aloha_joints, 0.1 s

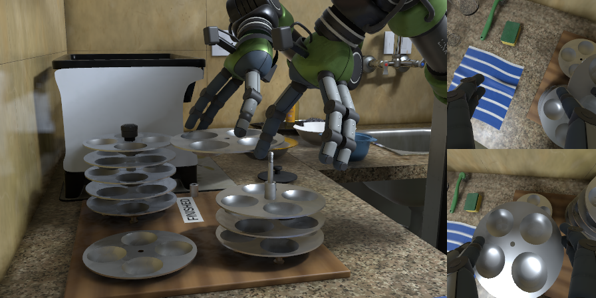R joints -35 16 99 32 -70 104, 563 163 1061, 51 21 -83, 21 -97 -11, 124, tips 0 -71 145, 12 69 146, -12 72 146. L joints 22 2 123 37 -102 88, 516 335 1056, 39 23 -89, 26 -96 -13, 119, tips 0 68 146, 12 -68 147, -12 -68 147. Torso joints 734. Camera 769 871 1188, -28 -93 -22, -96 29 0
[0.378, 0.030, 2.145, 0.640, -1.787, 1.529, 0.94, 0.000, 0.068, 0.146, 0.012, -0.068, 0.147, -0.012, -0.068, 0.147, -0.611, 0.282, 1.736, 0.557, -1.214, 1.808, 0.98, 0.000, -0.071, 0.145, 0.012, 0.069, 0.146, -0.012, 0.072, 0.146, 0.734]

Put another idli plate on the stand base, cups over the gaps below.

[0.462, -0.102, 2.280, 0.674, -1.837, 1.493, 1.00, 0.000, 0.074, 0.144, 0.012, -0.068, 0.147, -0.012, -0.068, 0.147, -0.700, 0.179, 1.870, 0.495, -1.206, 1.893, 0.87, 0.000, -0.071, 0.145, 0.012, 0.070, 0.146, -0.012, 0.059, 0.149, 0.735]
